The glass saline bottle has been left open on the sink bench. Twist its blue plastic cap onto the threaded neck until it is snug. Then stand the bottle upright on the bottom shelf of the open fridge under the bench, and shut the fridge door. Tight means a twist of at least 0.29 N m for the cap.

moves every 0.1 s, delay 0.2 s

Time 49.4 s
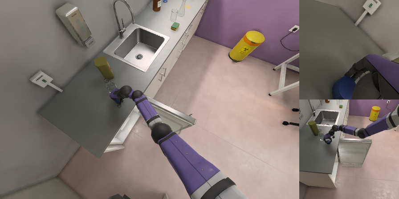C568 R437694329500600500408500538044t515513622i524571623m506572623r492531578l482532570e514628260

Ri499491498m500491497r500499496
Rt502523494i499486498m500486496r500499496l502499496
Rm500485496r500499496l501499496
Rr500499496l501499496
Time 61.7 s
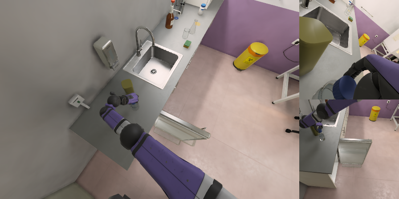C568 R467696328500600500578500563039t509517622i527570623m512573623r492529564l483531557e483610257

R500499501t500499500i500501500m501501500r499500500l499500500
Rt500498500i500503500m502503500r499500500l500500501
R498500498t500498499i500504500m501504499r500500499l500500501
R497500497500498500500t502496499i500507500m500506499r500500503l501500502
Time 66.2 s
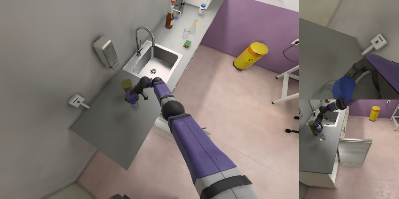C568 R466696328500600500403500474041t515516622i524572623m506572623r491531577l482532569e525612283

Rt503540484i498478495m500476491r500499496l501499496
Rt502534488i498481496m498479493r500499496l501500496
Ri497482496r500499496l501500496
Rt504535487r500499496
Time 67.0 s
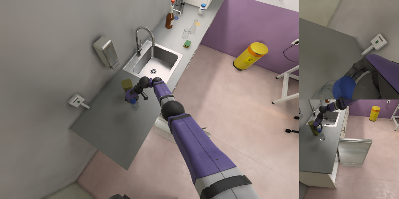C568 R466696328500600500403500474040t515517622i524572623m506572623r492528567l483531558e525612283

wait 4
R501500499
hold
hold
hold
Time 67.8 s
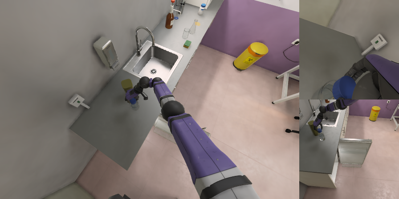C568 R466696328500600500403500474040t515517622i524572623m506572623r492528565l483531557e525612282

R501504498
R503508497
R504511495t504537487i498481496m499478492r500501498
R505514493499502500500t504541483i498478494m499475490
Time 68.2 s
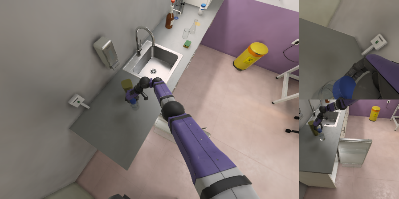C568 R466696328500600500403500474040t515517622i524572623m506572623r492528565l483531557e525613282

R505514493499510499500t505544481i497474493m499473489
R505514494499519499500t505546479i497473492m500472488
R504514494499527499500
R504514494498532500500
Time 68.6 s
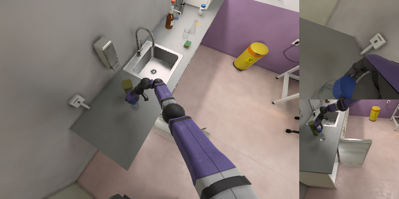C568 R466697328500600501402500479039t516518622i524572623m504572623r492529564l483531557e527617279

R505514494498536500500
R505514494499541500500
R504515494499543500500
R504515494499541500500
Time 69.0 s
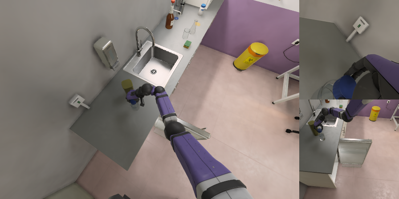C568 R466697328500600501402499521039t515518622i526571623m508573623r492529564l483531557e530633260

R504515494499538500500
R505516494499536500500
R505517494499535500500
R505517493499534499500
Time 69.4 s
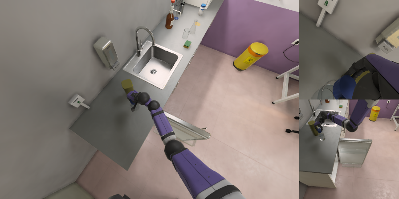C568 R467697328499600501429499571039t514518622i526571623m508573623r492529564l483531557e530642240

R505518493498534499500
R505519493498534499500
R506519492499534499500
R506519491499534498500
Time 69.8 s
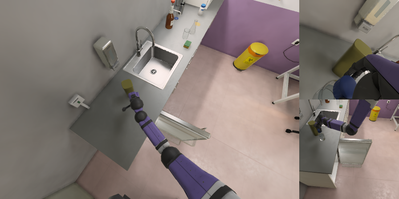C568 R467697328499600501465499594039t514518622i526571623m508573623r492529564l483531557e524643234

R507520491498534498500
R507521491498533498500
R507521491498531498500
R507520490498527498500
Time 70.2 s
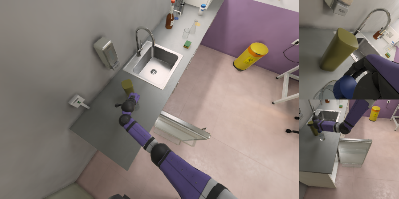C568 R467697328498600501512499599039t513518622i526571623m508573623r492529564l483531557e511638239

R507520490497523498500
R507520490497520499500
R507520490498519499500
R507521490498519499500
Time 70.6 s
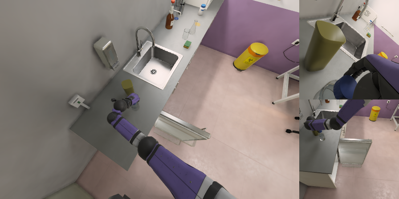C568 R467697328499600502554499584039t513518621i526571623m508573623r492529564l483531557e497628246

R507520490497519499500
R506516491497514499500
R505512493
R504508496
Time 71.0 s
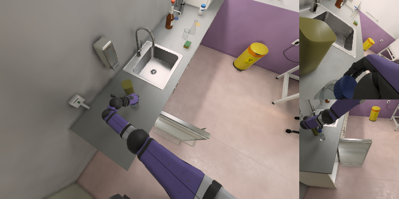C568 R467697328498600502574500567039t512518621i526571623m508573623r492529564l483531557e487616253

R502504498
R501503498
R501503498
hold
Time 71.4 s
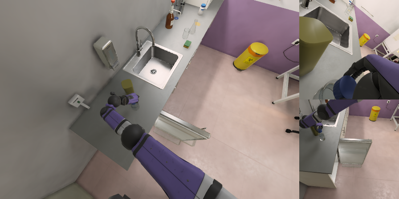C568 R467697328499600500578500563039t513518622i526571623m508573623r492529564l483531557e484611256

hold
R501502499t504532489i496483496m498481493
R500500500t501508499i499496500m499495499r500500499
Rt500499500i500501500m500501500r500500501
Rt500498500i501502500m501502500r499500500
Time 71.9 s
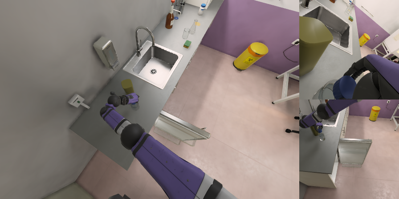C568 R468697328500600500578500563040t513518622i526571623m508573623r492529564l483531557e483610257

R499500498t500497500i500503500m501503500r500500499
R498500497500499500500t500496499i500505500m500505500r500500501l500500501
R497501498500492500500t501490500i500513500m499514500r500500505l500501505
R499501499500484500500i499515499m498516499r499499506l500499507
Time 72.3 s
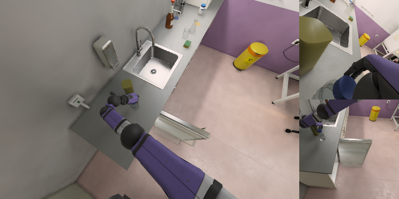C568 R467696328500600500578500563047t513514622i527575623m508577623r492529565l483531557e483610257

R502502499500477500500t502496500i497510499m498509499r499502508l500501508
R501501500501473500500i497503500m499500500r499502506l500500504
R501500500501470500500t501501500i498499500r499502505l500501503
R500500500501467500500t500501500r500501503l500501502
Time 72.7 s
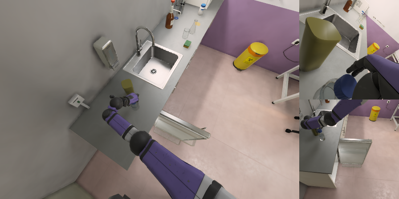C568 R467697328500600499564501577070t514505622i525589623m507592623r492529572l483530564e491621251

R500500500501462500500i500499500r500501502l500502505
R500500500501459500500
R501500500500461500500
R500499500500465501500
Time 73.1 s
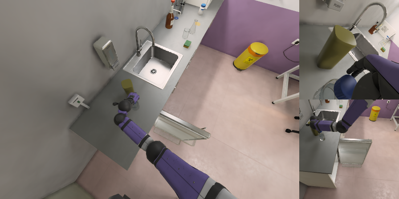C568 R467697328500600500522500598067t515507622i523588623m506589623r491531577l482532568e508636241

R500499500500468501500l500500501
R501500500500469501500
R500501501500470501500
R501501500500470501500
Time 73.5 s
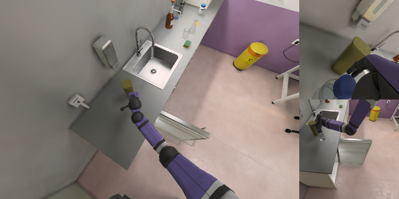C568 R467696327501600500465501594067t515507622i524588623m506588623r491532578l482532570e523642235

R500501500500470501500
R500501501499468501500
R500501501499465500500
R501500501499464500500
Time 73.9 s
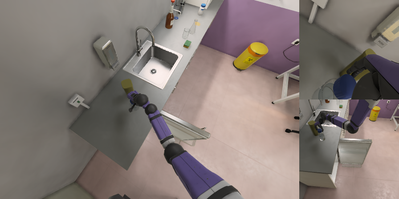C568 R467697328501600501433500574067t515507622i524588623m506588623r491532578l482532570e529643238

R501500500498463500500
R501500501498462500500
R501499502498463501500
R500499501498469501500
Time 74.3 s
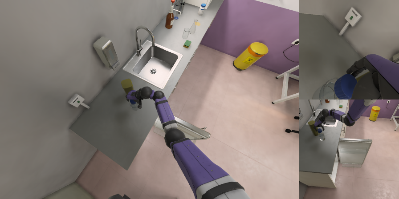C568 R467697327501600501403501526066t515507622i524588623m506588623r491532578l482532570e530636255

R500498501499475500500
R500499500499478500500
R500498500499485500500
hold
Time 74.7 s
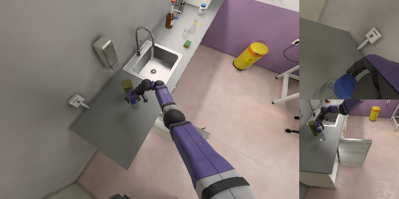C568 R467697328500600501401500488066t515507622i524588623m506588623r491532578l482532570e528621275

hold
R500500500500500500500
hold
Rt500502500i500496500m500498500
Rt500510500i500488500m500489500
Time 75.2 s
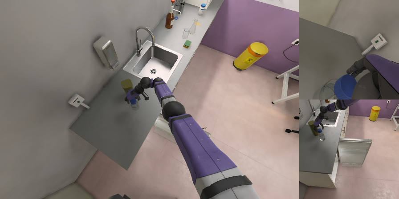C568 R467697328500600500403500474066t515507622i524588623m506588623r491532578l482532570e526613282

Rt500511500i500487500m500488500
Rt500509500i500488500m500488500
Rt500506500i500497500m500487499
Rt500501500i500498500m500495499
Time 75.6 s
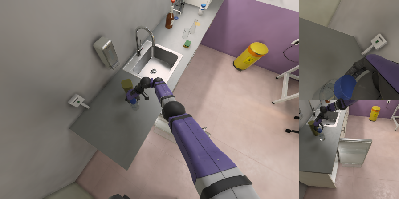C568 R467697328500600500403500474047t515516622i524577623m506578623r491532578l482532570e526613282

Rt502517496i499490498m500490496r500499497l500500499
Rt504535488i498480496m499482493r500499496l501499496
Rt505543482i497476494m499477491r500499496
Rt504541482r500499496l502499496
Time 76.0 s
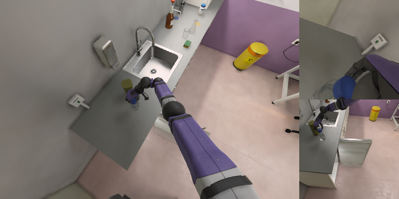C568 R467697328500600500403500474041t515517622i524573623m506574623r491531577l482532569e526613282

Rt505545479i497472492m499472489r500499496l501500496
Rr500499496l501500496
Rr500499496l501500496
R500501500i497473493r500499496l501500496
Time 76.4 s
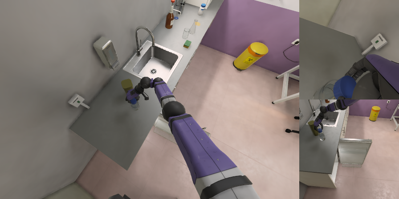C568 R467697328500600500403500474039t516519622i523573623m505574623r492530573l483531564e526613282

R501504499m501474489r500499496l500500496
R503507497t504545478r500499496
R504511495t504545479r500500496
R505514493
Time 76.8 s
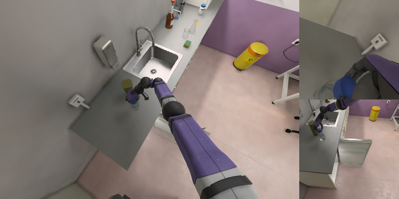C568 R467697328500600500403500474039t516519622i523572623m506573623r492529568l483531558e526613282

R505514493499507499500i497472492m498472489r500500497
R505514493499516499500
R505514494499525499500
R505514494499531500500
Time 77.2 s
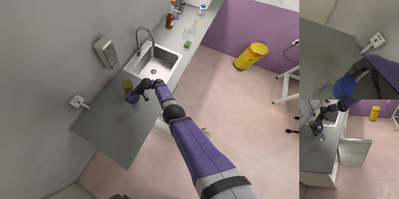C568 R467697328500600501402500480039t514519621i525572623m507574623r492529565l483531557e527616279

R505515495498536500500
R505515495498541499500
R505515496499544499500
R505515494499542500500
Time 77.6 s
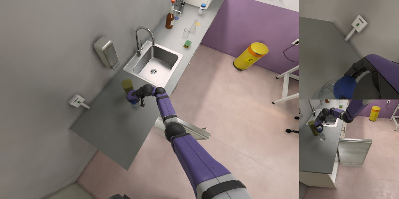C568 R467697328499600501403499525039t514519621i526572623m507574623r492528565l483531557e530632261

R506516494499539500500
R506516494499536499500
R507517494499535499500
R507518493498534499500
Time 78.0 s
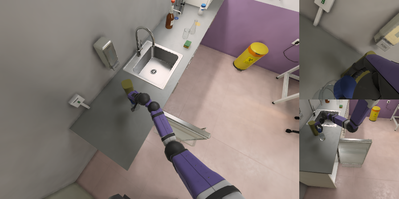C568 R467697328499600501428499569039t514519621i526572623m507574623r492528565l483531557e530642240

R507518493498534499500
R507519491498533499500
R507520491498532498500
R508520491498532498500
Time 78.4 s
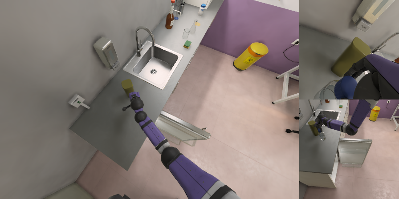C568 R468697328498600501473499596038t509520621i526571623m508575623r492528565l483531557e526643234

R507521491498532498500
R508522490497534498500
R508522490497533498500
R508521489497528499500
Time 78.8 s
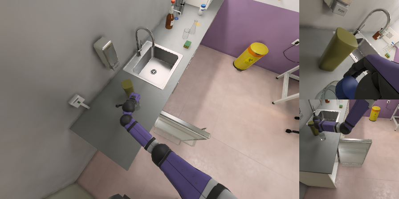C568 R468698328498600502517498599037t504521620i526570623m508576623r492528565l483531557e514639237

R509521489497523499500t516542481r500500498
R509522489496520499500
R508522490496519499500
R508521489496519499500
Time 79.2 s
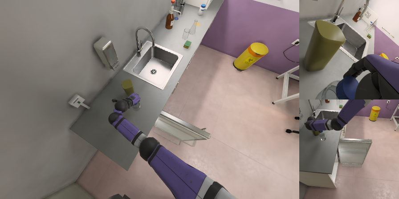C568 R468698328498600503549498587037t502521620i526569623m509576623r492528565l483531557e500631244

R508521489497518499500
R508521489497517500500
R508519489497515500500
R507514492
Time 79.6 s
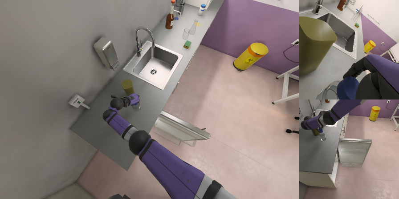C568 R468698328499600503569498572035t498522619i526568623m509576623r492528565l483531557e490620251

R505510494
R504505497497501500500
R502503498
R502503499
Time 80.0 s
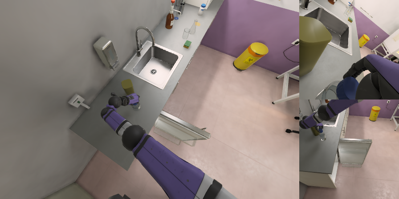C568 R469697328500600502578499563036t499521619i526568623m509575623r492528565l483531557e484612256

hold
Rt515543481m497472489
hold
R501503498t508528492i497486497m498482495
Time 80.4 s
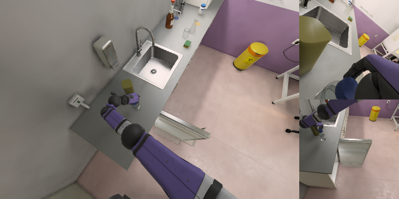C568 R469697328500600501578500562037t504519621i526568623m508575623r492528565l483531557e484611257

R501502499t501505499i500498499m500497499r500500499
R500501500t500499500i500501500m501501500r500500501
Rt500498500i500502500m501502500r499500500
R500500498t501497499i500503500m500503500r500500499
